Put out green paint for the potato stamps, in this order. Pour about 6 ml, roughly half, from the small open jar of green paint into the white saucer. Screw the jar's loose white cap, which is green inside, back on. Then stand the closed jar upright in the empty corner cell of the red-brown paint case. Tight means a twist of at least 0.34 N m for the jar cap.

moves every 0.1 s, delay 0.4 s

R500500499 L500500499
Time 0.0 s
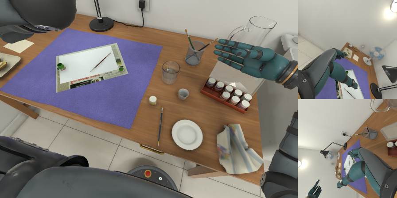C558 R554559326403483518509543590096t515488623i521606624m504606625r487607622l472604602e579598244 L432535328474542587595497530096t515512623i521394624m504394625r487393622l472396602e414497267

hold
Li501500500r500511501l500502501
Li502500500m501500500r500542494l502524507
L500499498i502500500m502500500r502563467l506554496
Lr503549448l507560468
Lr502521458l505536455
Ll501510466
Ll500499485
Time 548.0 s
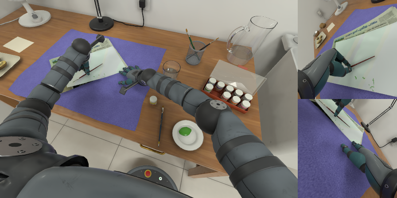C559 R481637358497599510444490582049t569588587i534646593m506657597r477648593l451624582e537570284 L421624372500600499582499443000t515461625i516446626m506455564r490458558l478459552e418583294

L518497519502494499500
L520499521502495500500
L519500520502495500500
L517500519502495499500
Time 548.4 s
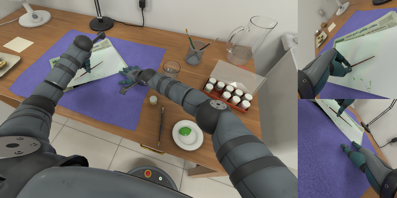C559 R481636358497599510444490582049t569588587i534646593m506657598r477648593l451624582e537570284 L424622375501600500584499446000t515461625i516446626m506455564r490458558l478459552e421582298

L514501515501496500500
L512502511501498500500
L508503507501498500500
L505503504
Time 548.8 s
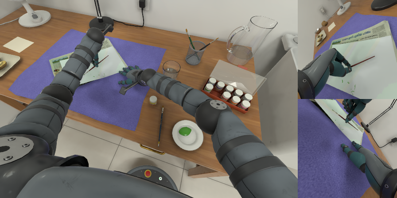C559 R480637358497599510444490582049t569588587i534646593m506657597r477648593l451624582e536570284 L432621384502600502589499454000t515461625i516446626m506455564r490458558l478459552e434580306

Rt500499500 L503503501501500500500
Rm499496505 L501504499
L500505498
L501504498
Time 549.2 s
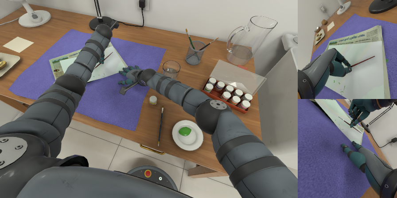C558 R480639352497599510443490581049t569588587i534646593m506657597r477648593l451624582e537573280 L436625384502600503591499459000t515461625i516446626m506455564r490458558l478459552e442579306

Rm500496505 L501502498
hold
hold
Rt500501500
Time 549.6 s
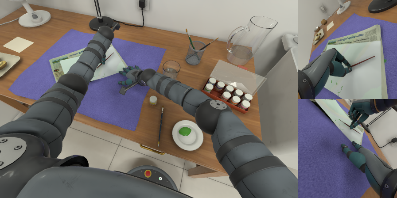C558 R480639352497599510443490581049t569587587i534646593m505657598r477648593l451624582e537573280 L436627385503600504591499459000t515461625i516446626m506455564r490458558l478459552e444579306

L500499498
hold
L500499497
hold
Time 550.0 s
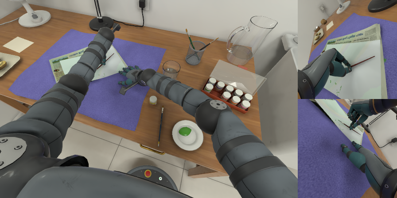C558 R480639352497599510443490581049t569587587i534646593m505657598r477648593l451624582e537573280 L437628385503600504591499459000t515461625i516446626m506455564r490458558l478459552e444579306

hold
Lr500499499
Lt501492497i502508497m500501501r500499500
L500497498t500499499i500501499m500501505r500501504l500500502
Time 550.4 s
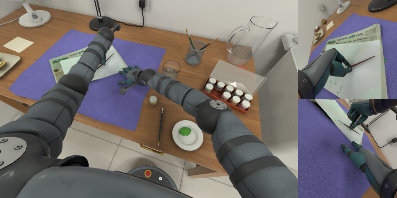C558 R480639352497599510443490581049t569588587i534646593m506657597r477648593l451624582e537573280 L437628385502600504591499459000t515461625i516446626m506455564r490458558l478459552e444579306

L500496498t500505499i499494499m500501507r500501504l501502505
L500494498t500507500i499492500m500500504r500501507l500501503
L501491498t500507500i499492500m500500502r500501505l500501502
L499488498t500502500i499497500m500500502l500500502
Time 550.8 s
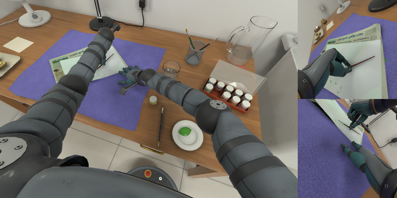C558 R480639352497599510443490581049t569588587i534646593m505657597r477648593l451624582e537573280 L436628385503600504591499459000t515461625i516446626m506455564r490458558l478459552e444579306

L493489498502501499500t500505500i499495500
L484492497503503498500m500500502l500500502
Rm500496505 L471498495505505496500m500500502
L459502494508506495500i500498500e460506480
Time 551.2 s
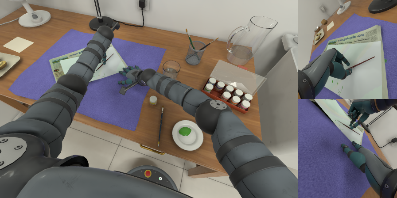C558 R480639352497599510443490581049t569588587i534646593m505657597r477648593l451624582e537573280 L436626385503600504591499459005t515468625i516439626m506456570r490460565l478460556e443579306

L452503494509508495500l501501501
L451503494510509495500
L454503494510508494500
L458503495509507495500
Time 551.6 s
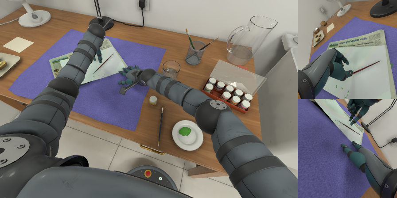C558 R480639352497599510443490581049t569588587i534646593m506657597r477648593l451624582e537573280 L429623385506599509589498455012t515472625i515435626m506456573r490460566l478460559e435581302

Rm501496505 L469502496506505497500
L481501496504503498500
L492500497
L498499498
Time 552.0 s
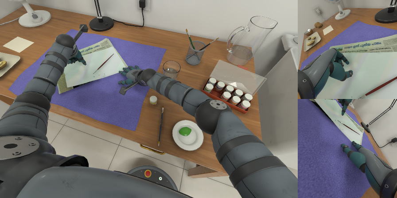C559 R480637358497599510444490582048t569588587i534646593m505657598r477648593l451624582e537570284 L409622389517596521582498443013t515473625i515434626m506456574r490460566l479461560e417579297

hold
hold
hold
Rm500496505
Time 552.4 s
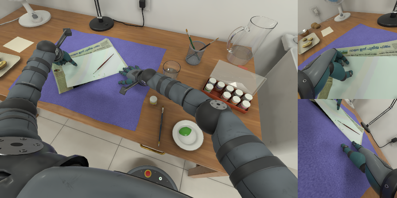C559 R481637358497599510444490582048t569588587i534646593m506657597r477648593l451624582e537570284 L400623389522594526579499439013t515473625i515434626m506456574r490460566l479461560e412578292

hold
L502500499
hold
L501499498
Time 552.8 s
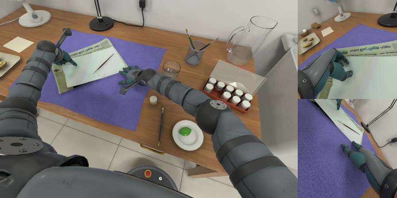C559 R481637358497599510444490582049t569588587i534646593m506657597r477648593l451624582e537570284 L400623389521594526579499439013t515473625i515434626m506456574r490460566l479461560e412578292

hold
hold
R503499495 L501500498
R504497494 L501502498
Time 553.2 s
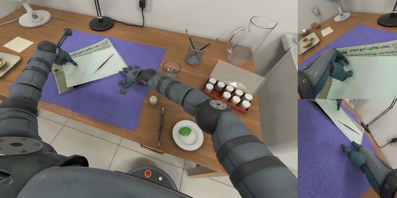C559 R481637358497599510444490582049t569588587i534646593m506657597r477648593l451624582e537570284 L400623389521594526579499439013t515473625i515434626m506456574r490460566l479461560e412578293

R506496491 L501504499
R508495487e517504499 L501505498
R511497484e521509496 L501504498
R511499483e519510495 L500503498
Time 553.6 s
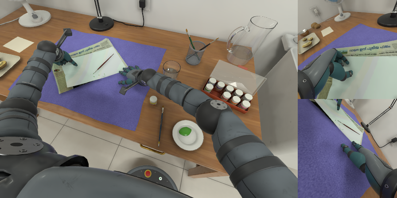C559 R481636357497599510444490582048t569588587i534646593m506657598r477648593l451624582e537570284 L400623389521594526579499439013t515473625i515434626m506456574r490460566l479461560e412578292

R508501487m499501499e511508496 L500502498
R504504493m499502498
R502505497 L501501498
R501504498m500500499
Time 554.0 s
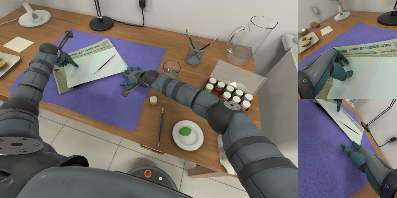C559 R484635353498600509444491582047t569588587i534646593m506654601r477648593l451624582e546572283 L400626389521594526579499439013t515473625i515434625m506456574r490460566l479461560e413579292

Rm500499501 L500501499
R501502498 L499501500
Rm500499502 L497501502
L495501503
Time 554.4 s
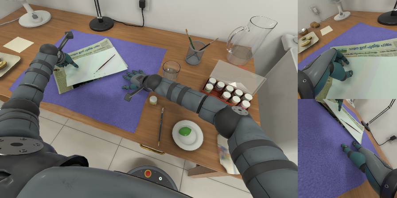C559 R486636350498600509444491582049t569588587i534646593m505658597r477648593l451624582e549575282 L400626389521594526579499439013t515473625i515434625m506456574r490460566l479461560e413579293

Rm501498502 L494501503t500499499i499498500
Rt500499500 L494501503t500498499
Rm501497504 L494501503i499497500
Rt500499501 L494501503
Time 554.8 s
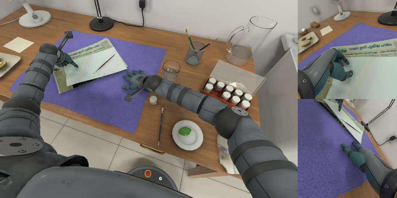C558 R485639345497599510443490582049t569588587i534646593m505658597r477648593l451624582e550577278 L398629384521594527580499440013t515474625i515435625m506456574r490460566l479461560e414581288

Rt500499501m500496505 L494501502t500498500i500498501
L495501502t500495499i501504499m500500499r500500499l500500499
L496501501t500493499i501506499m500500497r500500497l501500497
Rm500496505 L498500500t500493499
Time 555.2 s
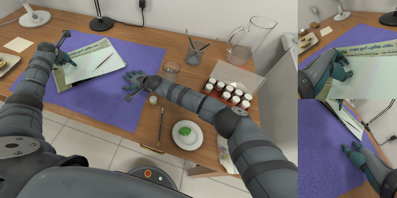C558 R485639345497600509443491582049t569588586i534646593m506658596r477648593l451624582e550577278 L395629386521594527580499440013t515474624i515435625m506456574r490460566l479461560e416580291

Lm500500497r500500497l501500497
Lt499498499i499499500m500500497r500500497
Rm500496506 Lt499499500m500500497r500499498l500499498
Lm500500499l500499500
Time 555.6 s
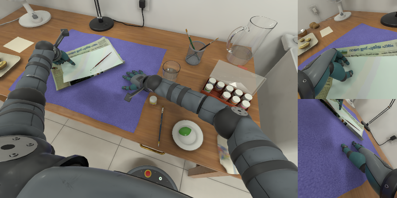C558 R485639345497600509443491582049t569588586i534646593m506658596r477648593l451624582e550577278 L393629388521594527580499440011t516473624i516438624m506456573r490460565l479461558e417578294

Rt500500501 Lt499499500i500499501m500500501r500499501
Lt499500500m500500502l500500502
Rm501496505 Lm500500502r500500502
Lt499499500m500500502
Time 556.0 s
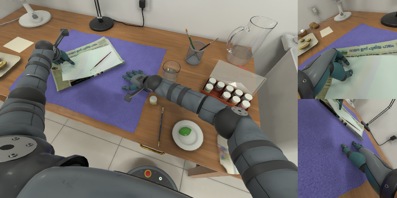C559 R486637350497600509444490582049t569588586i534646593m506658596r477648593l451624582e549575282 L393627394522594526579499439009t516471624i516438624m506456569r490460561l479461555e417575300

Rm500495505 Ll500501501
Lm500500502r500500501
R502500496m500495506 L501498498
R503497495t500499500 L501495498r500500501l501500501
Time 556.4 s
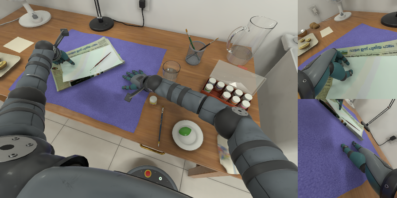C558 R485639345497599510443490582049t569588587i534646593m506657597r477648593l451624582e550577278 L393629388521594527580499440009t516471624i516438625m507456570r490459563l479460557e418578294

R504491493 L501490498
R507485489 L501484497
R511480480t501500500m500500501 L504481493500501500500t500505501i499495501
R515476472t500501500m500503496 L509481489500502500500t500516501i499484501m500500501r500500501l500500501
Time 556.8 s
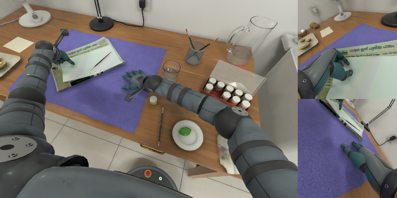C559 R486637350497599510444490582049t569588587i534646593m506657597r477648593l451624582e550575282 L393626394521594526579499439009t516471624i516438625m507456572r490460564l478461558e417575300

R518473465m500503496 L516481483501504500500t500524500i500475500m500500502
R520472460m500503497 L521482476501506500500t500521499i500478499r500500501
R521472459e534488490 L527482470500508500500e476495472
R522472460 L532482465499509499500e476491471
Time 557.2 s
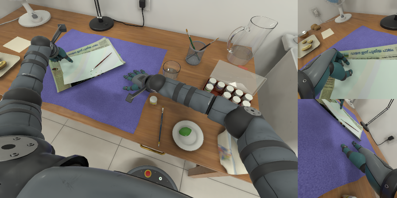C559 R489631345498600509444491582048t569587587i534646593m506653602r477648593l451624582e558573281 L394621393521594526579499438010t515471624i515436626m507456573r490460565l479461558e415575297

R529475465 L535482463499510499500t500502500i500499500
R537477473 L535482463500510499500
R542479478 L535482463500510499500
R545479480 L535482463499510499500
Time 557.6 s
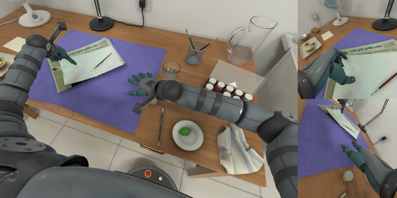C559 R497619329498599510444491583048t569588587i534646593m506657598r477648593l451624582e574570276 L403613383523594525573500432047t515495624i515410625m507456574r490460566l479461559e405575286

R544480481 L533482465499509499500
R541481483 L530484467500509500500
R531486487e521482472 L523488475500507500500
R520491492 L515492483499504499500
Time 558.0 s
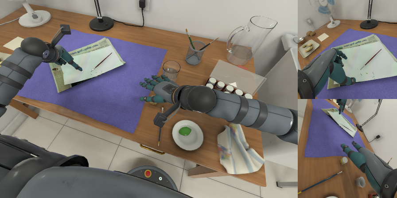C559 R512608316498600510444491583048t568588587i534646593m506656599r477648593l451624582e590564266 L418605367527594521563500422050t515497624i515409625m507456574r490460566l479461559e397571275

R510496496 L507496492499502499500
L502499497
R501499499
hold
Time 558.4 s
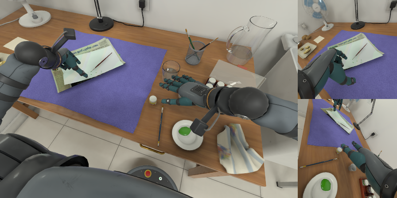C558 R529603304498600509443491582048t568588587i534646593m506656599r477648593l451624582e603559248 L430601348529594518553500416050t515497624i515409625m507456574r490460566l479461559e397576262

hold
hold
hold
R500500499 L500499499
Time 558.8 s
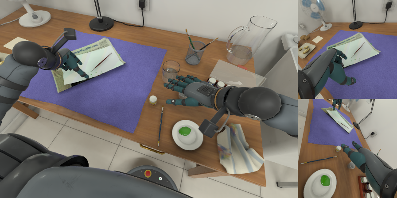C558 R531602303498600509443492582048t568588587i534646593m506656599r477648593l451624582e605557245 L432600346530594517552499415050t515497624i515409625m507456574r490460566l479461559e397577262

hold
hold
hold
hold
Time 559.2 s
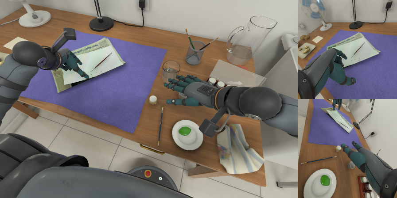C558 R532602303498600509443492582048t568588587i534646593m506656599r477648593l451624582e605557245 L432600346530594517552499415050t515497624i515409625m507456574r490460566l479461559e397577262

hold
hold
hold
hold
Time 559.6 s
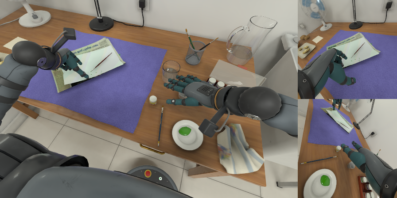C558 R532602304498600509443492582048t568588587i534646593m506656599r477648593l451624582e605557245 L432600346530594517552499415050t515497624i515409625m507456574r490460566l479461559e397577262

hold
hold
hold
hold
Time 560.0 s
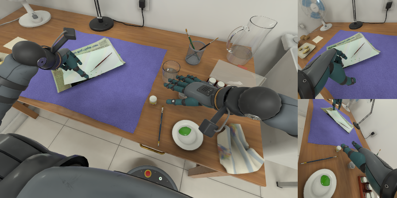C558 R532602304498600509443492582048t568588587i534646593m506656599r477648593l451624582e605557245 L432600346530594517552499415050t515497624i515409625m507456574r490460566l479461559e397577262

hold
hold
hold
hold
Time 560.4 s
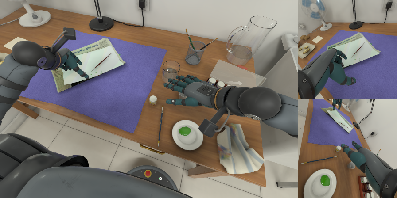C558 R532602304498600509443492582048t568588587i534646593m506656599r477648593l451624582e605557245 L432600346530594517552499415050t515497624i515409625m507456574r490460566l479461559e397577262

hold
hold
hold
hold
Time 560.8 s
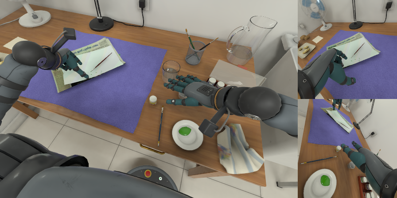C558 R532602304498600509443492582048t568588587i534646593m506656599r477648593l451624582e605557245 L432600346530594517552499415050t515497624i515409625m507456574r490460566l479461559e397577262

done
